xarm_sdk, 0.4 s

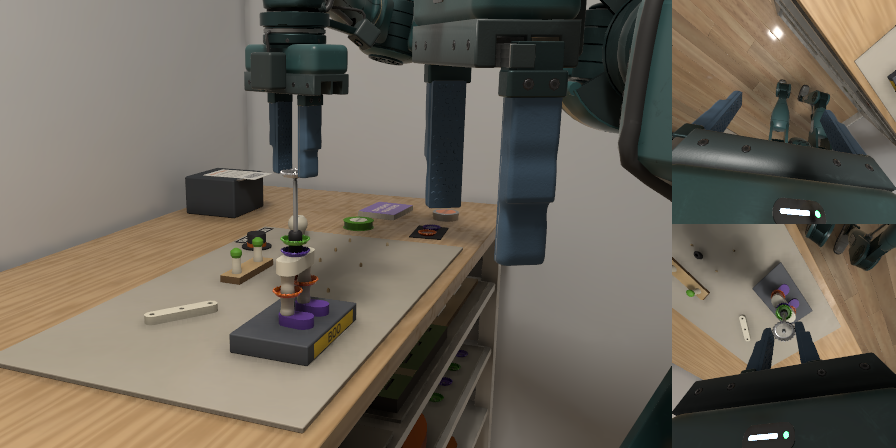R 411 -211 1049, 1 0 -100, -58 81 0, 30. L 348 182 1084, 0 0 -100, 0 -100 0, 110. Base. Camera 471 535 1165, -13 -96 -24, -99 14 0
right.set_servo_cartesian([411.0, -210.7, 1048.8, -179.9, 0.4, -144.4])
right.set_gripper_position(234)
left.set_servo_cartesian([348.2, 181.6, 1084.4, 180.0, 0.0, 0.0])
left.set_gripper_position(850)
base.move(0.0, 0.0, 0.0)

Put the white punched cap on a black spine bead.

right.set_servo_cartesian([410.8, -210.6, 1024.9, -179.9, 0.4, -144.4])
right.set_gripper_position(189)
left.set_servo_cartesian([348.1, 181.6, 1084.4, 180.0, 0.0, 0.0])
